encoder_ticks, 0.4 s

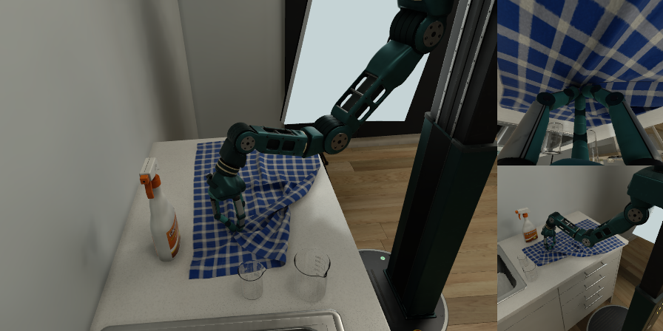R joints -19 38 72 4 -76 -158, 579 223 20, -16 27 -95, -99 -6 15, 5, tips 0 -10 154, 11 6 154, -8 4 155. Torso joints 719. Camera 548 928 688, -1 -83 -56, -100 5 -5
1837,2475,2869,2093,1188,255,5,0,-10,154,11,6,154,-8,4,155,719

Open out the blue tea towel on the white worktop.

1830,2469,2929,2086,1133,265,18,0,15,137,-19,-12,130,24,-13,128,718
